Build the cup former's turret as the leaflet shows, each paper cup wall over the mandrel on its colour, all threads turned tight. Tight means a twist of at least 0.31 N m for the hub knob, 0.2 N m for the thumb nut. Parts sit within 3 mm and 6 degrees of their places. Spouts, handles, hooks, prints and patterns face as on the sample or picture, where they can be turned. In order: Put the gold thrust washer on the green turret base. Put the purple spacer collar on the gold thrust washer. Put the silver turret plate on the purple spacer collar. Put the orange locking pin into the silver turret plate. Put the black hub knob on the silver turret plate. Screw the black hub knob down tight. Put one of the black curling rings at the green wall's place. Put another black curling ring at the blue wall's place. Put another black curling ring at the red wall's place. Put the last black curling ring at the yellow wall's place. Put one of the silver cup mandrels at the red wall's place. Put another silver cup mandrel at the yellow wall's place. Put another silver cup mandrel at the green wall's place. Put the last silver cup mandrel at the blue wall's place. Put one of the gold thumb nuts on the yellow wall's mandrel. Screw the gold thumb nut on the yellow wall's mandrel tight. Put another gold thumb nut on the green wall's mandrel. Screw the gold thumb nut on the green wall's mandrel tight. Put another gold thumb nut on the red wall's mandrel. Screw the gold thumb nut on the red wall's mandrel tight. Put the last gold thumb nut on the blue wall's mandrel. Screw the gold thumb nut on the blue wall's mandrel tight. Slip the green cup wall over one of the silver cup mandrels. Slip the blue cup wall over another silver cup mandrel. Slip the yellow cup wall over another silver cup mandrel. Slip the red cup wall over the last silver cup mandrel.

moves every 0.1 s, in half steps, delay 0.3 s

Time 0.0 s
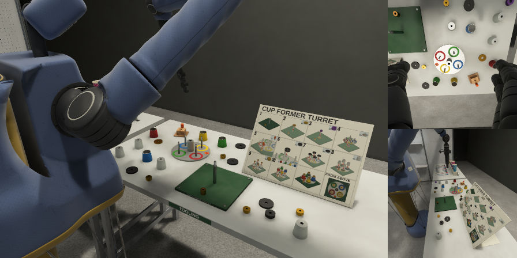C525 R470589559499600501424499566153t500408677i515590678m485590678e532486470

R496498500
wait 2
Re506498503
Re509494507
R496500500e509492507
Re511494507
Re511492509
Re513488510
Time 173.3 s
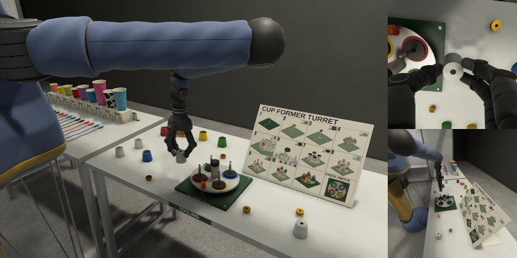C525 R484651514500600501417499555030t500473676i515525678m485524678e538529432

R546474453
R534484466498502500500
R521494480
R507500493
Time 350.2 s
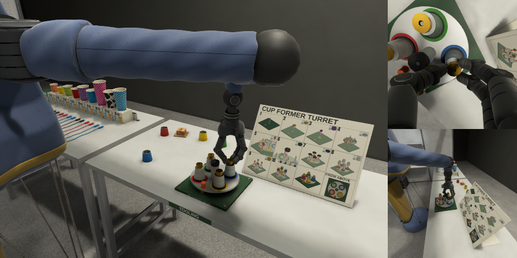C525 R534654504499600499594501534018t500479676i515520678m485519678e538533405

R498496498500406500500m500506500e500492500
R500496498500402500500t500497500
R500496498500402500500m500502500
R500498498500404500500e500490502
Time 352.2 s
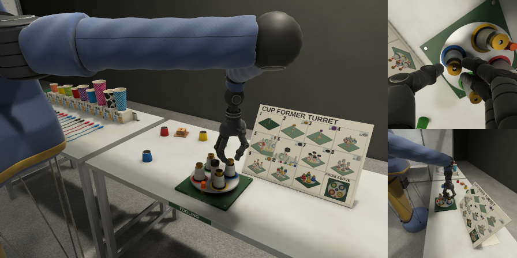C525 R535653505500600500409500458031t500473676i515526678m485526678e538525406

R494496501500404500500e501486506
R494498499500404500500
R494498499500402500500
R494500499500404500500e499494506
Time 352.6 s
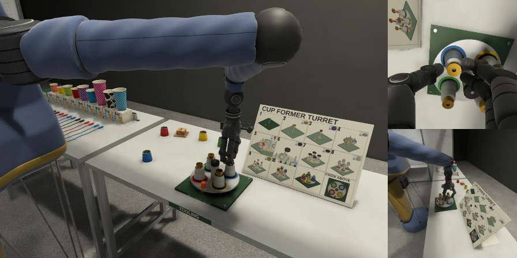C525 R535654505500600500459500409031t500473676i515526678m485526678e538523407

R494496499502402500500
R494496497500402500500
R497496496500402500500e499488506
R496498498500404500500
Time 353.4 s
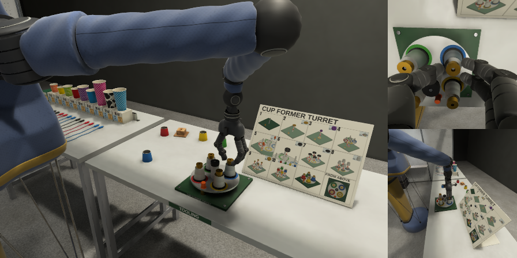C525 R534654505500600500585500447031t500473676i515526678m485526678e538517410

hold
hold
R498498500500502498500t500502500i500498500m500498500
R498498502500504498500t500504500i500495500m500495500e502516496
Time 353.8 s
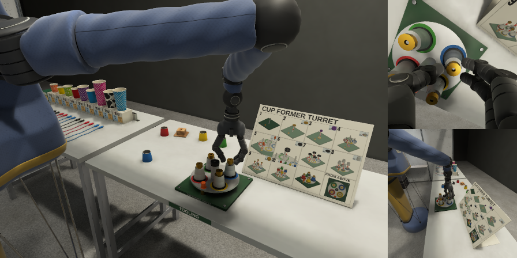C525 R534654505500600500600500491031t500473676i515526678m485526678e537515410

R496496501500506500500t500504500e503524494
R496496500500506500500t500504500i500495500m500495500e501522490
R498498500500512500500t500504500i500495500m500495500
R498496500500526500500t500504500i500500501m500495500
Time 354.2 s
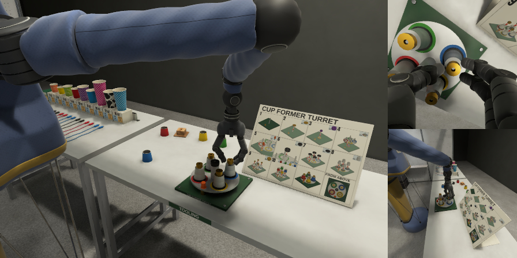C525 R534654505500600500600500490027t500474676i515524678m485524678e538517410

R498496500500554500500t500499500i500499500m500499500
R496498500500582500500t500504498i500496498m500497498
R498498502500596500500t500509496i500493497m500494497e500510500
R498496502500598500500t500512496i500491497m500492497
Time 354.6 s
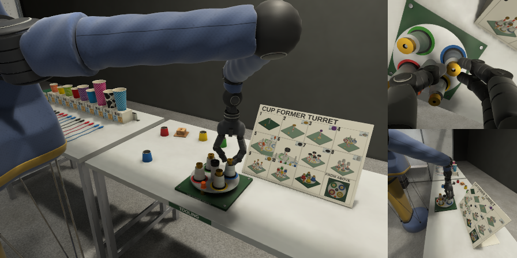C525 R534654505500600500598500479020t500478677i515520679m485520678e538519409

R498496502500598500500
R498496502500598498500
R498496500500598498500e502512498
R498496500500598500500
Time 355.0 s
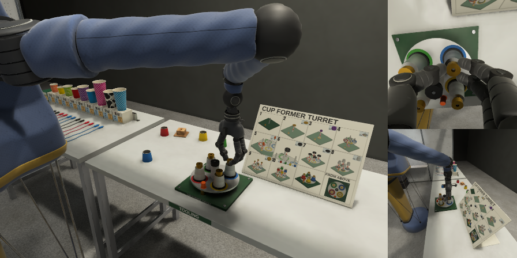C525 R534655505500600500566500424018t500479676i515519678m485519677e538522408

R498496500500598500500
R498496500500598500500e499514496
R498496500500598500500
R498496500500596500500e500506498
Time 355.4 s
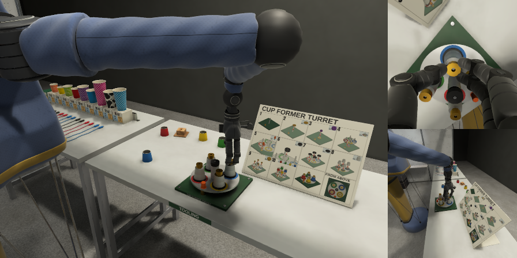C525 R534655505500600500499500400017t500479676i515519678m485519678e538524407

R498496498500594500500e500498502
R498496498500594500500
R498496498500596500500
R498496498500598500500
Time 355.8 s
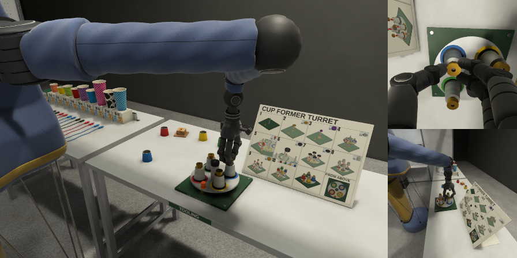C525 R535655505500600500433500425017t500479676i515519678m485519678e538526406

R496496498500598500500e499508496
R496496498500598500500
R496496498500598500500
R496496498500598500500
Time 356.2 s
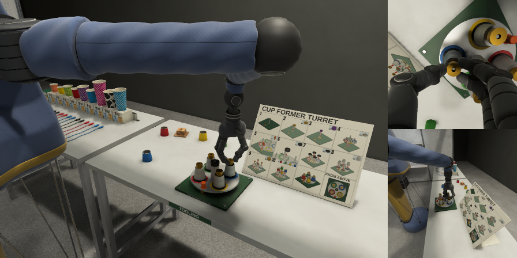C525 R535655505500600500401500486017t500479676i515519678m485519678e538528405

R496496498500598500500
R496496500500598500500e502502500
R494496499500598500500
R494496499500600500500
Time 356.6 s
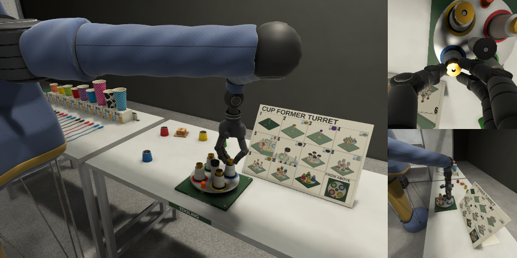C525 R535655504500600500417500555017t500479676i515519678m485519678e538530404

R494496499500598500500e500510498
R494496499500598500500
R494496499500598500500
R496496500500598500500e500510500
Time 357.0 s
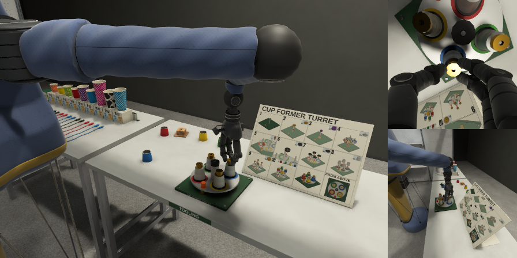C525 R535655504500600501474499596017t500479676i515519678m485519678e538531403

R496496501500596500500
R494498501500598500500
R494498501500596500500e500510500
R496496501500584500500
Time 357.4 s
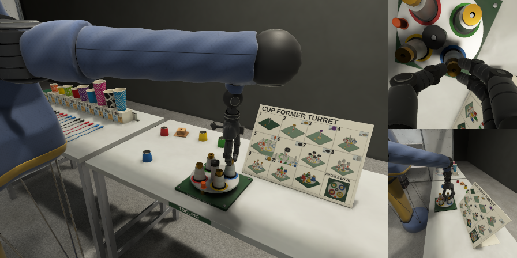C525 R534655504500600500544500590017t500479676i515519678m485519678e538533403

R496496500500552500500
R496496500500518500500
Rt500508497i500493498m500494499
R496496500500500500500t500506498i500495498m500496499
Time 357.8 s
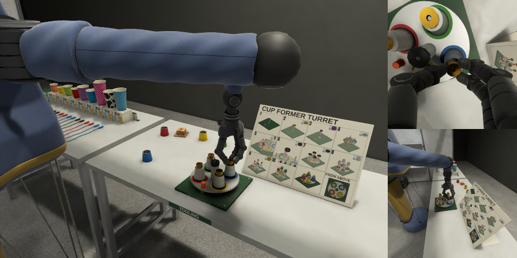C525 R534655504500600500591500542017t500479676i515519678m485519678e538535403

Rt500505498i500496498m500496499
R496496500500498500500t500502499i500498499m500498499
R496496498500494500500t500499500i500501500m500500499
R496494498500488500500t500498500i500502500m500502500
R496492498500476500500t500497500i500503500m500503500
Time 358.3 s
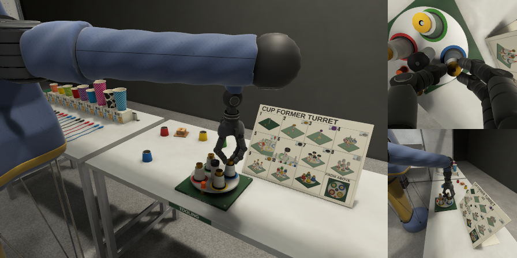C525 R534655504500600500594500534018t500479676i515520678m485519678e538535403

R496492498500448500500t500496500i500503500m500504500
R498494498500420500500t500496500i500504500m500505500e500492500
R500496496500408500500i500503500
R500496498500406498500
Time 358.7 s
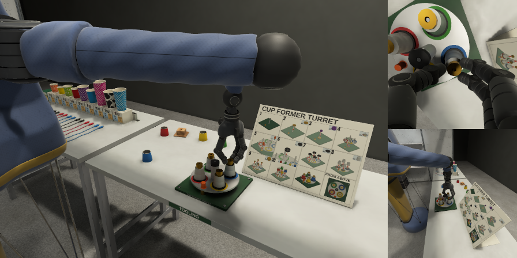C525 R534654504500600500588500548024t500476676i515523678m485522678e538535402

R500498498500404498500t500499500e501492504
R500496500500402500500
R500496500500404500500
R500496498500404500500e501494504
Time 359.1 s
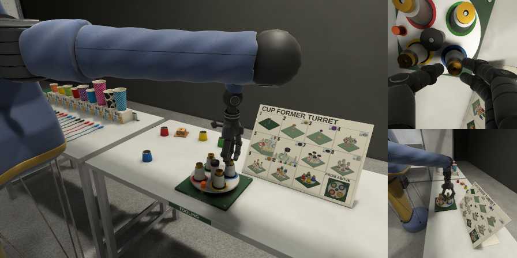C525 R534654503500600500539500592031t500473676i515526678m485526678e538533402

R500496498500404500500
R500496502500404500500
R500498502500404500500e501494506
R500496502500404498500
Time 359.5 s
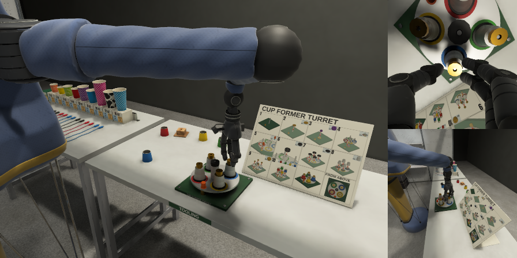C525 R535654503500600500469500595031t500473676i515526678m485526678e538531403

R498496502500402498500
R496496501500402500500e501492504
R498496502500404500500
R498496504500404500500
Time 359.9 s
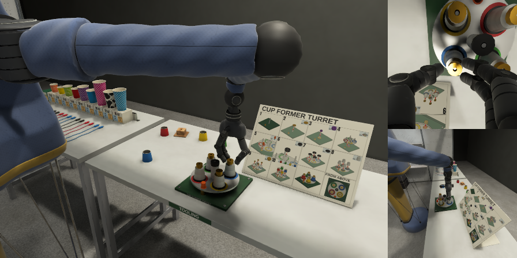C525 R535654504500600500414500552031t500473676i515526678m485526678e538529404

R498498502500404500500e501490506
R498496502500404500500
R496496503500402498500
R494498501500402498500e499492506
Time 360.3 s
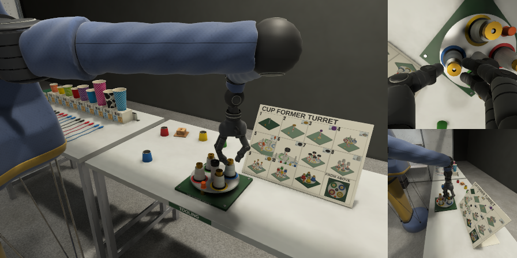C525 R535654505500600500401500483031t500473676i515526678m485526678e538528405

R496496501500400500500
R496494500500400500500
R494496501500398500500e501490506
R492500499500398500500
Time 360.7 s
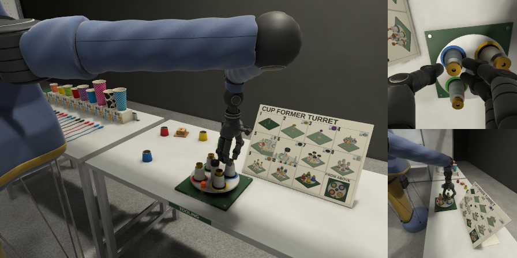C525 R535654505500600500437500422031t500473676i515526678m485526678e538525407

R494498501500400500500
R494500497500400500500e500494504
R494496497500398500500
R494496497500400500500e500488502
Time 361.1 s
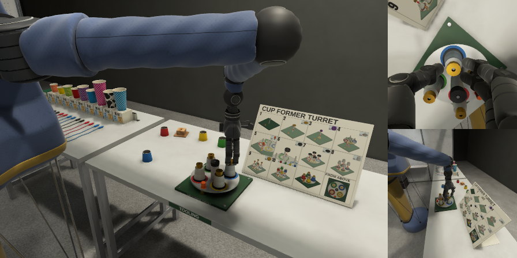C525 R534654505500600500507500400031t500473676i515526678m485526678e538523408

R494498497500402500500
R496496500500404500500e499488508
R496498498500404500500
R498496498500416500500
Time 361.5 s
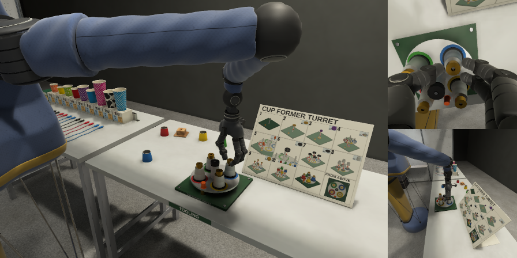C525 R534654505500600500572500431031t500473676i515526678m485526678e538520408

R498496498500452500500
hold
R496498498500498500500
hold
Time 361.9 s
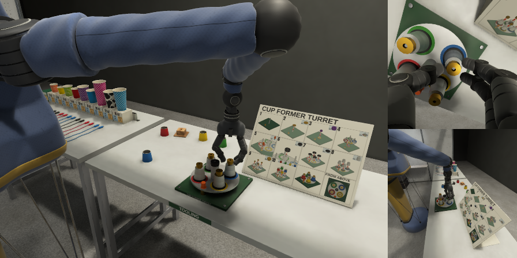C525 R534654505500600500599500487031t500473676i515526678m485526678e538518409

hold
Rt500504500i500495500m500495500
R498496500500502500500
R498496500500504500500t500504500i500495500m500495500
R496496500500506498500t500504500i500495500m500495500
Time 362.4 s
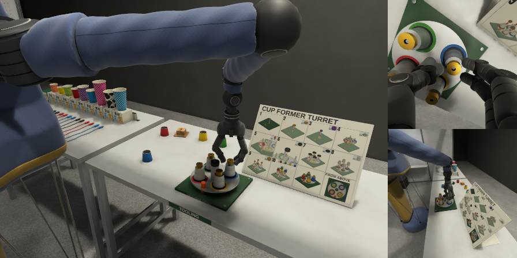C525 R534655504500600500600500490031t500473676i515526678m485526678e538518409

R496498501500514498500t500504500i500494500m500495500
R496498501500526500500t500499500i500500499m500495500
R498496502500554500500t500501500i500498499m500499500
R498498502500582500500t500505498i500495498m500496498
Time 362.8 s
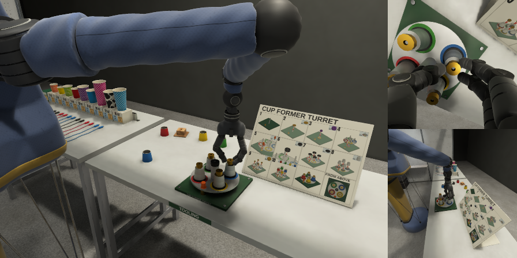C525 R534654504500600500599500487022t500477676i515522678m485520678e538518409

R498498502500596500500t500510497i500491498m500493497e501512494
R498496502500596500500t500512496i500490497m500491497
R498496502500598500500m500491497
R498498502500598500500e502514498
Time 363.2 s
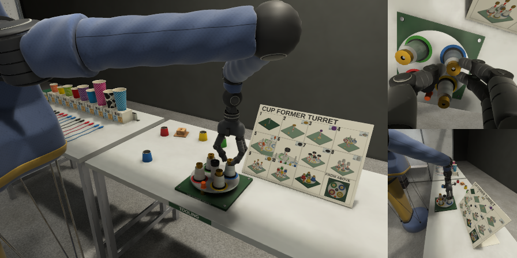C525 R534654505500600500587500451020t500478676i515520678m485519678e538520409

R500496502500598498500
R500498502500598498500
R500498502500596500500e501512494
R500496500500598500500
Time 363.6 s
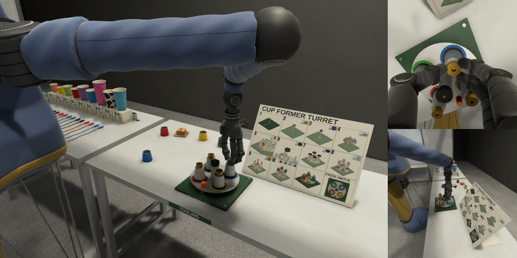C525 R534655505500600500534500406017t500479676i515519678m485518678e538523408

R500496500500598500500
R500496500500598500500e501510492
R500496498500596498500
R500496498500598498500
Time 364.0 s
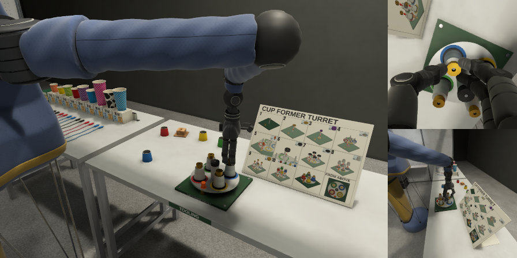C525 R534655505500600500463500407017t500479676i515519678m485518678e538525407

R498496498500598500500
R498496498500598500500e499510496
R498498498500598500500
R498496498500598500500
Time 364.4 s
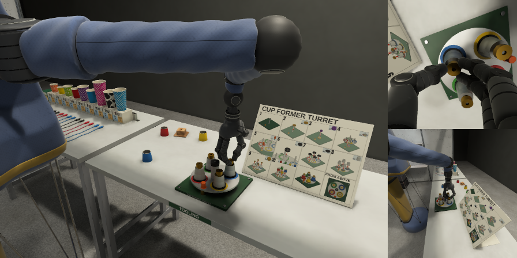C525 R535655505500600500411500454017t500480676i515519678m485518678e538527406

R499496496500598500500
R497498496500598500500
R496498498500600500500
R496498498500598500500e502502500
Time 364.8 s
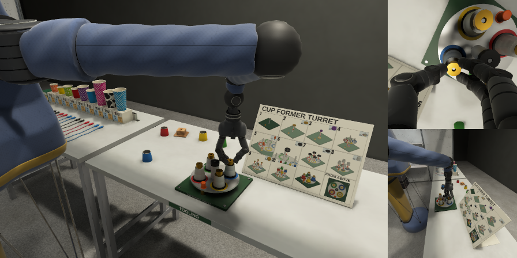C525 R535655505500600500403500524017t500480676i515519678m485518678e538530405

R496496498500598500500
R494496497500598500500i500490496
R494498497500598500500e500510498
R494496497498598500500
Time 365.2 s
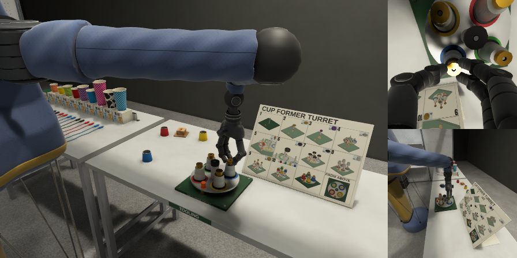C525 R535655504500600501443499582017t500480676i515519678m485518678e538532403

R494496499498598500500
R494498499500598500500e500512500
R494496499500598500500
R494496499500598500500
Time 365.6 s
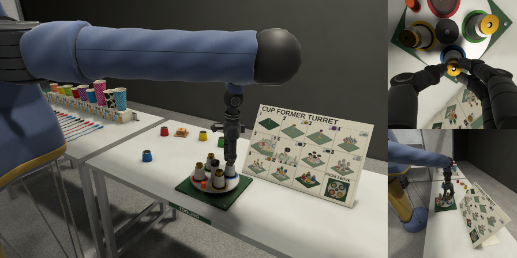C525 R535655504500600500512500599017t500480676i515519678m485518678e538533403

R494498499500592500500e500506500
R494498501500580500500
R496496501500548500500
R496496500
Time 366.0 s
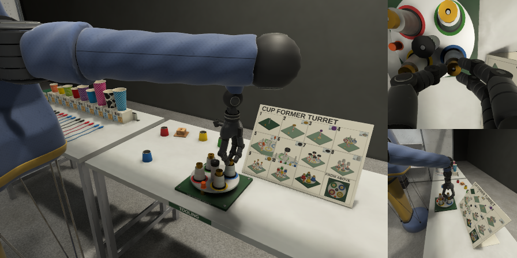C525 R534655504500600500575500567017t500480676i515519678m485518678e538535403

hold
Rt500507498i500492498m500495499
Rt500505498i500495498m500496499
R496496500500498500500t500501500i500498500m500499500
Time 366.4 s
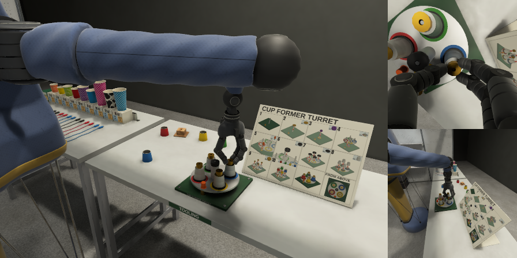C525 R534655504500600500594500534017t500480676i515519678m485518678e538535403

R496496500500494500500t500499500i500501500m500501500
R496496500500488500500t500498500i500502500m500502500
R496494500500474500500t500497499i500503499m500503499
R498494498500444500500t500496499i500504499m500505499
R498494498500416500500t500496500i500504500m500506500e500494500
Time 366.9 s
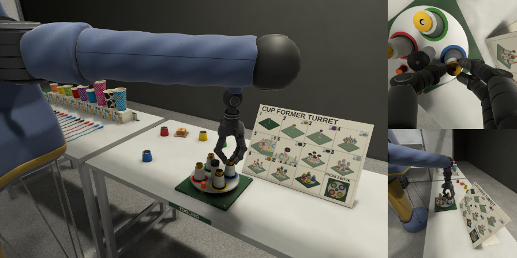C525 R534655504500600500593500537019t500478677i515520678m485520678e538535403

R498496498500404500500
R500496498500402498500m500502500e500492500
R500498498500402498500
R500496500500402500500t500499500e500494500
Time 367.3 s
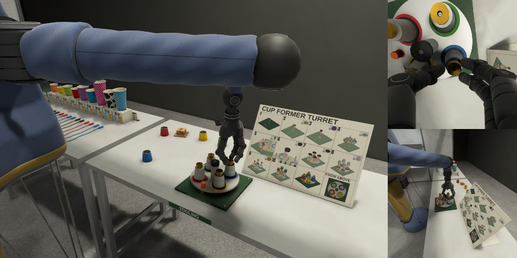C525 R534654504500600500572500569028t500474676i515525678m485524678e538535403

R500498500500400500500
R500496500500402500500e500494502
R500494500500402500500
R500496500500402500500e501490504
